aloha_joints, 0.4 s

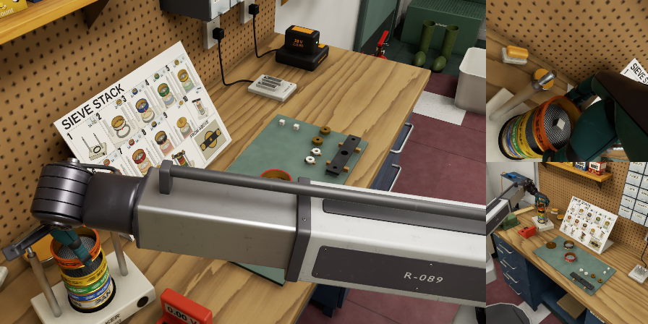R joints -31 96 167 -31 -75 45, 705 295 183, -4 -14 -99, 97 -24 0, 73, tips 15 2 122, 24 90 123, 6 90 123, -8 29 64, -17 31 57. Torso joints 700. Base. Camera 166 541 794, 46 -62 -64, -80 -60 0
[-0.543, 1.670, 0.167, -0.549, -1.302, 0.783, 0.78, 0.015, 0.002, 0.122, 0.024, 0.090, 0.123, 0.006, 0.090, 0.123, -0.008, 0.029, 0.064, -0.017, 0.031, 0.057, 0.700, 0.000, 0.000, 0.000]

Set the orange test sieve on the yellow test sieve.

[-0.544, 1.660, 0.165, -0.551, -1.294, 0.789, 0.62, 0.016, 0.022, 0.121, 0.023, 0.078, 0.124, 0.006, 0.082, 0.122, -0.008, 0.029, 0.063, -0.017, 0.031, 0.057, 0.700, 0.000, 0.000, 0.000]
